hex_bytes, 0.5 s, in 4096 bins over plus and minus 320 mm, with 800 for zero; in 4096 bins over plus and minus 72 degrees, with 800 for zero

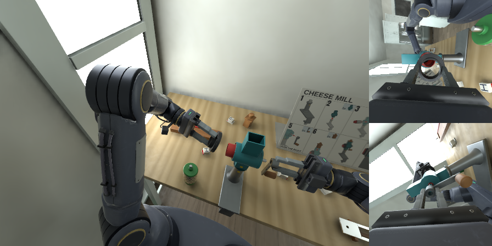R 306 450 229, -94 0 34, -14 92 -38, 25. L 93 439 324, 81 25 -53, -21 97 14, 57. Base. Camera 1520, 0 74 68, 100 0 0

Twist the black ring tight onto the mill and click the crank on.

800800800800800800FFF82B7EB8B08497E7746918800800800
